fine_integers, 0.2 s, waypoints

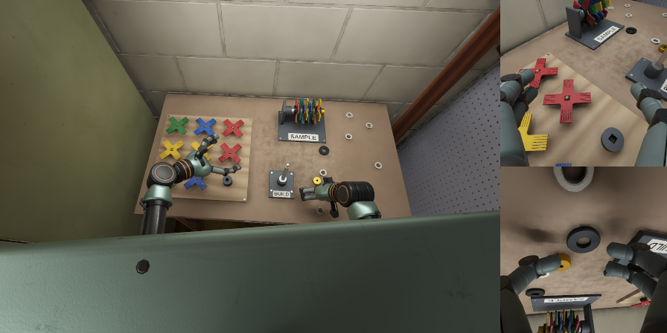R 364 -253 13, 38 18 -91, -22 97 10, 48, tips 0 -33 130, 12 32 131, -12 32 131. L 478 54 120, 53 -71 -47, -82 -56 -9, 113, tips 0 66 145, 12 -65 146, -12 -64 147. Base. Head -4 66. Camera 111 -5 809, 41 -3 -91, -7 -100 0
36357,-25260,1326,-2693,27177,2019,4786,0,-3320,12974,1152,3179,13103,-1151,3172,13072,47805,5381,11978,20824,-11705,13094,11345,0,6605,14533,1152,-6467,14647,-1152,-6432,14653,0,0,0,-697,11433

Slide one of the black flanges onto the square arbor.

36232,-25153,-480,-2687,27172,2016,2698,0,-2220,12974,1151,2079,13103,-1151,1972,13072,51740,4803,6959,20835,-11692,13085,11289,0,6578,14516,1152,-6442,14624,-1152,-6480,14633,78,-89,-1,-667,11433
